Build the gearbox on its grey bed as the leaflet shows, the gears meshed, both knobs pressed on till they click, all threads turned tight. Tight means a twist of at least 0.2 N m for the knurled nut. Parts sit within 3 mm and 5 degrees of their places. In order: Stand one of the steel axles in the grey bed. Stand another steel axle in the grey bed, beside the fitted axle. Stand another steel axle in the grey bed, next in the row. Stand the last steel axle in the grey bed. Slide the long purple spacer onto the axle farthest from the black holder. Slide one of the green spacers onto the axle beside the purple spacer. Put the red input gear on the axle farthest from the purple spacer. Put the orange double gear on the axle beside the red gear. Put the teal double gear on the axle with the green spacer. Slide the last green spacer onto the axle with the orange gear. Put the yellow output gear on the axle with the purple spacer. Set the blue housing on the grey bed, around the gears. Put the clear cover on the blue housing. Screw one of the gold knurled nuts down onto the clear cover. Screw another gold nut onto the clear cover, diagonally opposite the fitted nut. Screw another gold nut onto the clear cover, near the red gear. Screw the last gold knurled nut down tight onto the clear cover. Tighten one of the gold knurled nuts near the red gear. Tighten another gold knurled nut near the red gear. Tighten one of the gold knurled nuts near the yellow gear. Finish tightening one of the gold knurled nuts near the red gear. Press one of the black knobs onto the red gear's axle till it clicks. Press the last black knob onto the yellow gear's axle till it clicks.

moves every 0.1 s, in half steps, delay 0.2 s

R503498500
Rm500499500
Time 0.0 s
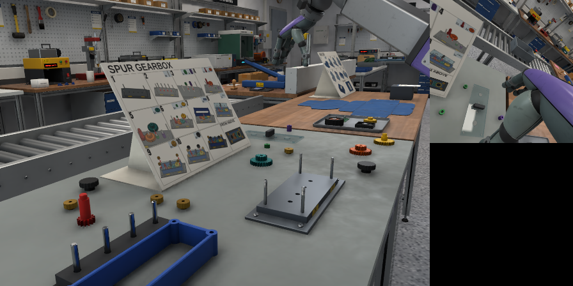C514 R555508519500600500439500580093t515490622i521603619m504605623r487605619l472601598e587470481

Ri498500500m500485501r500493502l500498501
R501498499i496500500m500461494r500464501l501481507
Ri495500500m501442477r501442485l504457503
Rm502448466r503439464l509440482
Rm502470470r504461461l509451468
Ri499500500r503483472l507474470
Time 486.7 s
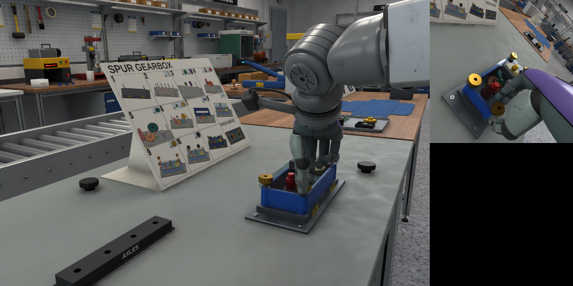C514 R534552389500600500530500595028t515526622i524569623m506570623r491531579l482532570e545499341

R503500500500506500500t500500499i500494500m500495500
Rt500500499i500494499m500495500
R501500501499504501500i500495499m500495500
R500500500499506501500i499500500m500495500
R501500499500512500500t500501500i500501500m500495500
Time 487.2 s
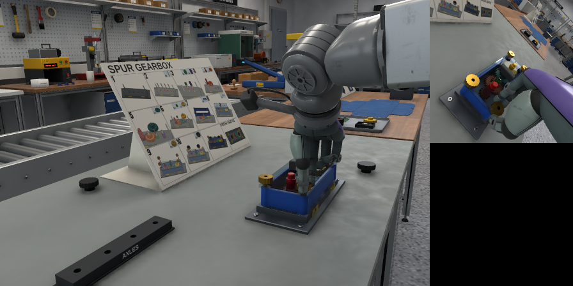C514 R535552389500600500534500594021t515527622i524562623m506562623r491531579l482532570e544499341

R501500499500518500500t500504499i499500500m500498499
R501500499500524500500t501514496i499494499m500494497r500499496l501499498
R501500499500528500500t503523492i499490497m499489494l501499496
R501500499500532500500t504525491i499488497m499486494r500499496
R500500500500532500500t505525491m499486494r500499496l502499496
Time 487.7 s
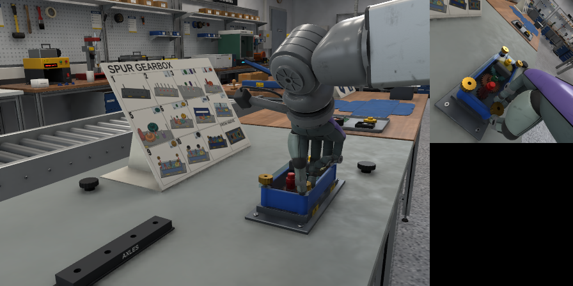C514 R535552389500600501548500588018t514528622i523562623m507561623r491531577l482532569e541499343

R500498500500532500500i498488497r500499496l501500496
R500498500499530501500t507524491r500499496l501500496
R500498500499528501500t509524491r500499496l501499496
R500498500499526499500m499486493r500499496l501500496
R500500500499526499500t510524490i497490497r500499496
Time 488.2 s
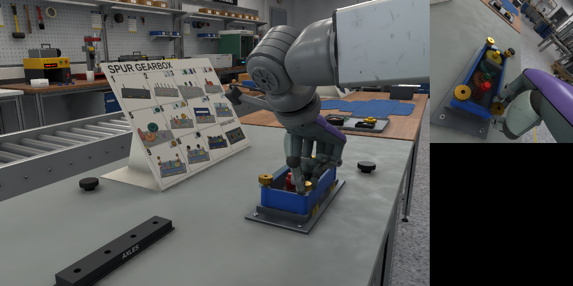C514 R535552389499600500571500570015t511529622i525559622m506560623r492530572l483531562e535499347

R501500499500526500500r500499496l500500498
R501498499500526500500r500500496l500500498
R503498500500526500500
R503498500500526500500t511524490m499484492r500500497
R503498497499526501500
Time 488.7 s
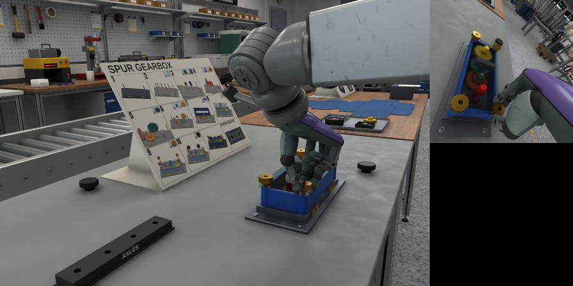C514 R534552389500600500586500552015t511530621i524559622m506561623r492528567l483531557e529499351

R503498497499522501500t513525490r500500497
R503498497500514500500
R503498497500510500500
R503500497500510500500
R501498499500510500500t515525490m498483492
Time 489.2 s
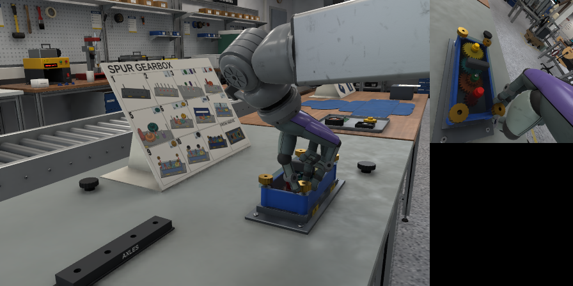C514 R535552389500600501593500536016t511529621i524558622m507561623r492528565l483531556e526499356

R503498497500510500500
R503500497499510501500
R503498494499510501500t504522491
R501498493499510501500t492519493i498491497m500483494
R497498492500510500500t492510497m500484494
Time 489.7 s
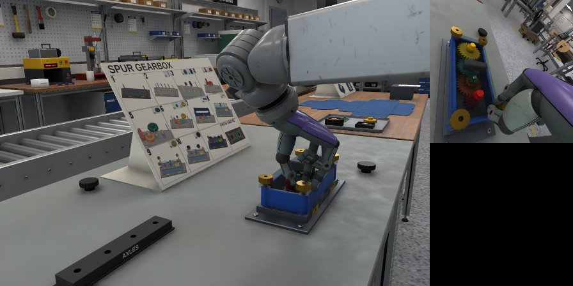C514 R535553390500600501596500529000t527544617i523555621m505559623r492528565l483531556e526499358

R497498492499508499500t492510496
R497500492497508500500
R497500492499514501500
R498500490500522500500
R497500492500526500500i499491497
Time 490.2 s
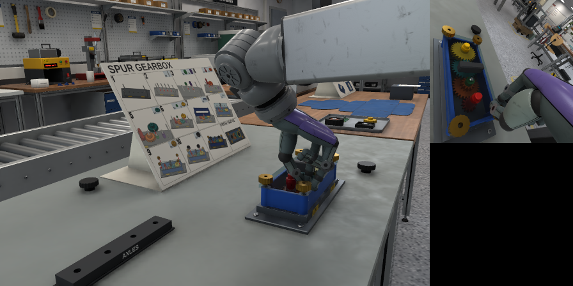C514 R535552390500600500598500520000t527546617i523555621m507559624r492528565l483531556e525499361

R495500490499524501500
R495500490499516501500
hold
hold
R494498489499486501500t493509496
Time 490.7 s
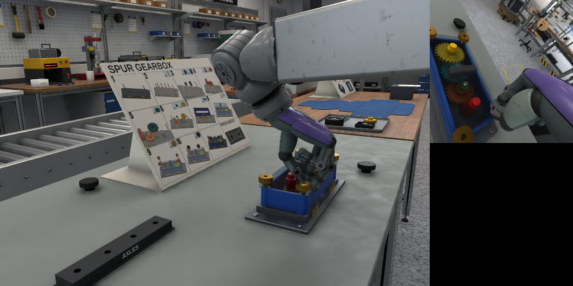C514 R536552390500600501600500501000t526546617i523553621m507560624r492528565l483531556e523499365

R493496490499472501500t492503498i499498499m499489494r500501501l500500502
R493496490499460501500t492489503i500508501m499502497r500501505l500500506
R494496489500456500500t490478505i501515502m500511499r499503512l499501512
R494496489500470500500t489474506m500513499l499501508
Rt488469507i500512500m500511500
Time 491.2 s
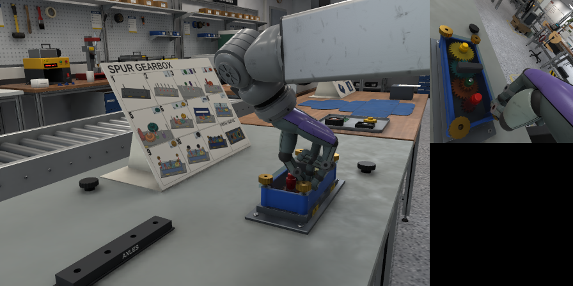C514 R535552390500600500597500523000t527548615i523558622m507561623r492529568l483531560e524499361

Rt486468507i500506500m500504500r500501502l500501502
Rt484469505r500500501l500501505
Rt493495501r500500501
Rt500507499l500500502
R504496501t503511499l500500501
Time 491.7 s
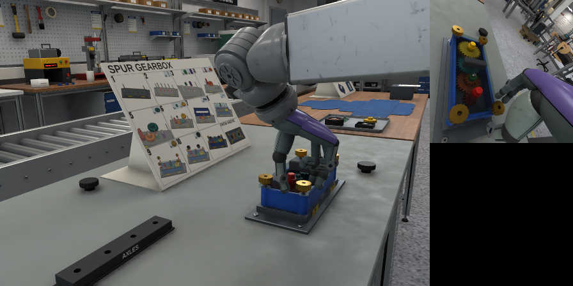C514 R534552388500600500595500531046t513512622i524572623m507572623r491532578l482532569e525499357

R506496503t503508499
R504498501
hold
hold
hold
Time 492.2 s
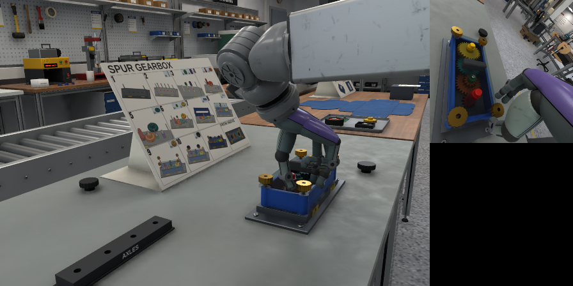C514 R535552389500600500595500531034t515523622i524572623m507572623r491532578l482532570e526499358

R501482499
R503464500
R503462500
R503470500
R501482499
hold
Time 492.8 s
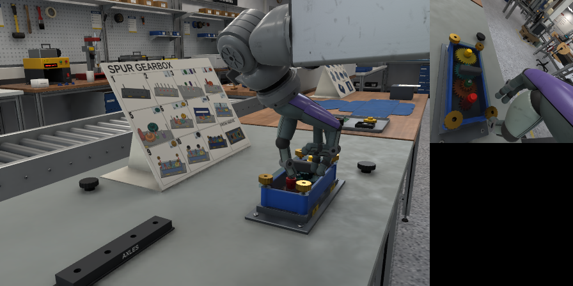C514 R535546389500600500595500531034t515523622i524572623m507572623r491532578l482532570e526494357

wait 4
R501500499
hold
hold
hold
B503500500
B512498500
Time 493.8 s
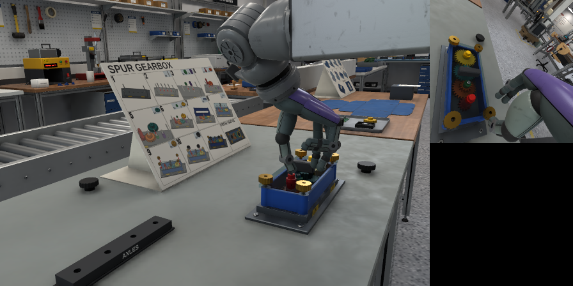C514 R535544389500600500595500531034t515523622i524572623m507572623r491532578l482532570e526493357

B525496500
R499502504 B538495500
B546494500
B551493500
B552492500
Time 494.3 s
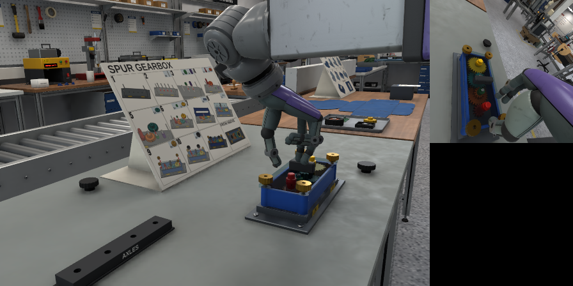C514 R529544399500600500595500531034t515523622i524572623m507572623r491532578l482532570e521493366

B549493500
R503498500 B542494500
B532496500
B520497500
hold
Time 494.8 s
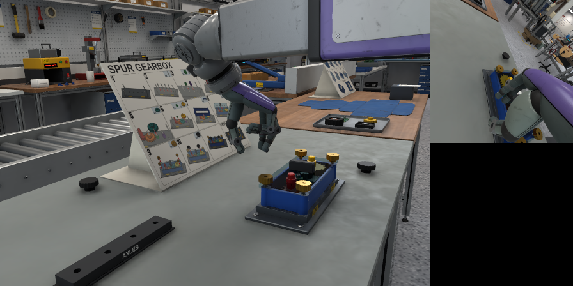C514 R516545422500600500595500531034t515523622i524572623m507572623r491532578l482532570e508493389

hold
hold
hold
R481486493500496500500t500499500i500501499m500501500
R461472483500490500500t500495500i500504499m500504500
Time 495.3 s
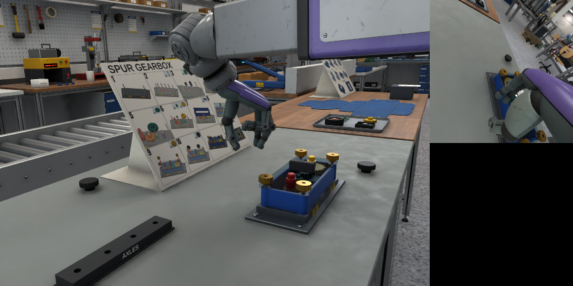C514 R515544424500600500595500531034t515523622i524572623m507572623r491532578l482532570e506493393

R436472472500484500500t500492501i500508500m500508500
R414480466500478500500
R401488464500472500500
R400492466499470501500
R399496470499470501500
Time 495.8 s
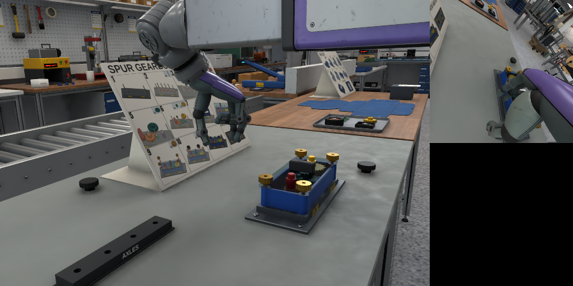C514 R498539418500600500590500544049t515516622i524580623m507580623r491532578l482532570e495489386

R399498476500468503500
R398502483500466503500
R399504490500466503500
R397508501499466501500
R398510511500466500500
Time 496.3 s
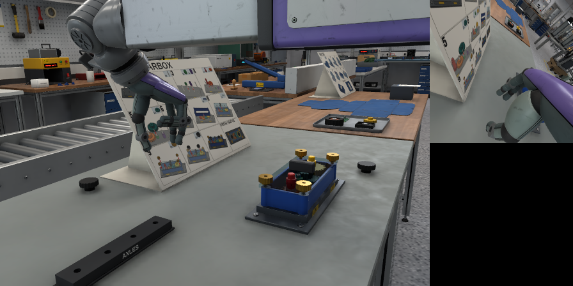C514 R471539412500600500573500568050t515515622i524580623m507580623r491532578l482532570e475488376

R402516525501466501500
R408522539500466503500
R417528556500468503500
R427534566500472503500
R441542565500476503500
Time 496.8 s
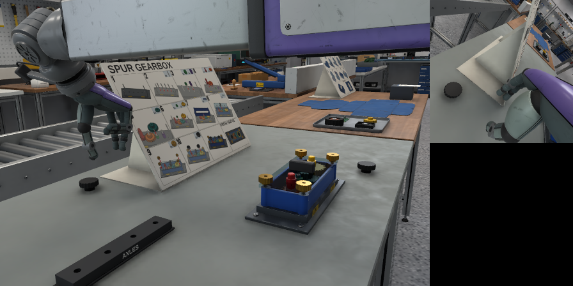C514 R444544418501600499549500587050t515515622i524580623m507580623r491532578l482532570e456492377

R455546559500478503500
R473546540503484503500
R489538523503490503500
R500522508
hold
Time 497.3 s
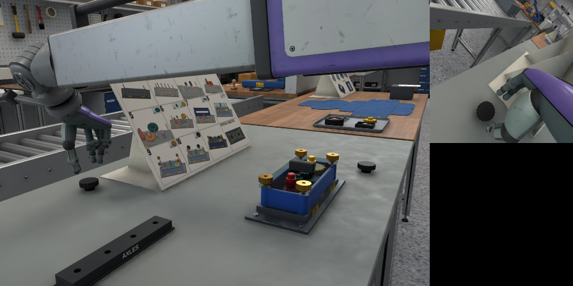C514 R430556431501600500531500595050t515515622i524580623m507580623r491532578l482532570e446502390

R504498501
hold
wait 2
R503496500
hold
R503496500
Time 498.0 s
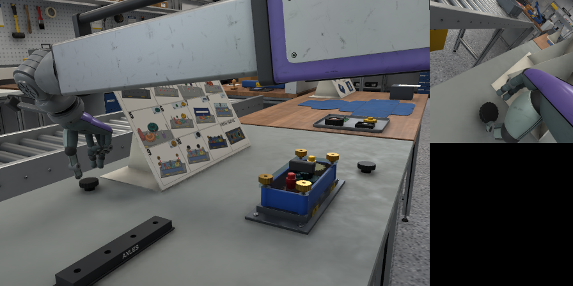C514 R430558432500600500530500595050t515515622i524580623m507580623r491532578l482532570e446505391

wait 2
R501512499
R501526499
R501532499
R501526499t500505500m500498500
R501516499t500508500i500497500m500495500
